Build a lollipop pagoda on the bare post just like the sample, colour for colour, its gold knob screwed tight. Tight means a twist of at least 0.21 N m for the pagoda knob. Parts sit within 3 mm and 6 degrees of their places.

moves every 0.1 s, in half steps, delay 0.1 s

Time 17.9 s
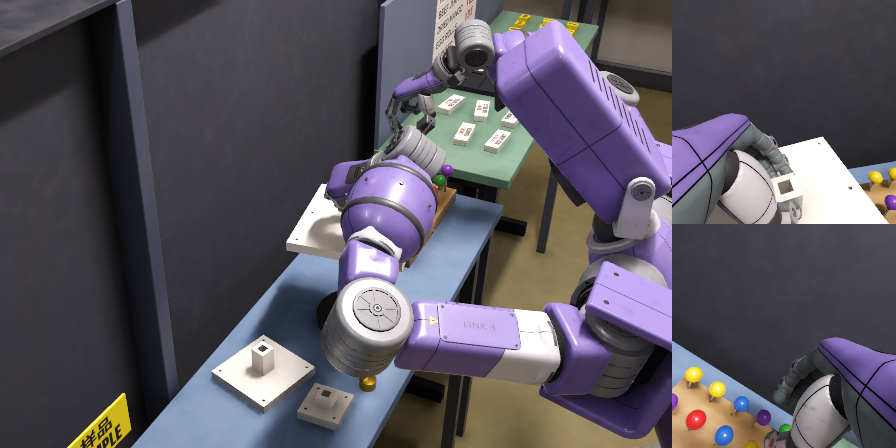C533 R540690619500600500411500545028t515525624i524568625m506568625r490540566e631671613 L513683542516587547595500468020t515470623i523434624m506435625r489457556e511663440

hold
L500500500
hold
hold
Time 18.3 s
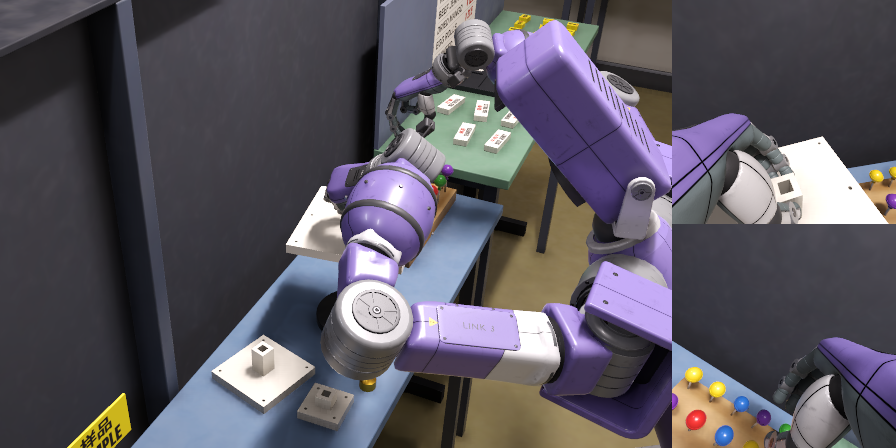C533 R540690619500600500411500545028t515525624i524568625m506568625r490540566e631671613 L513684542516587547595500468020t515470623i523434624m506435625r489457556e510663440

L500518498
L500542498500498500500
L500566498500494500500e495524495
Re504496499 L500576500500492500500
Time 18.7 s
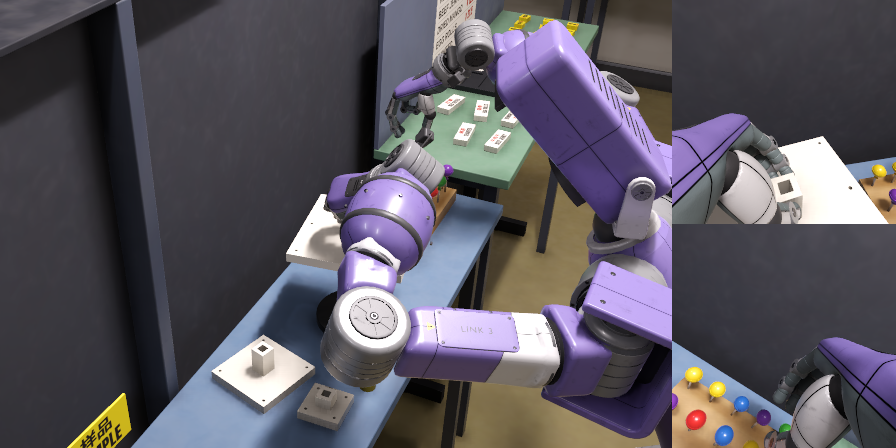C533 R540690619500600500411500545028t515525624i524568625m506568625r490540566e631671613 L513692542515587547595500470020t515470623i523434624m506435625r489457556e510667440

L502578500500492500500
L502582498500490500500
L502584498500490500500
L502580498500492500500
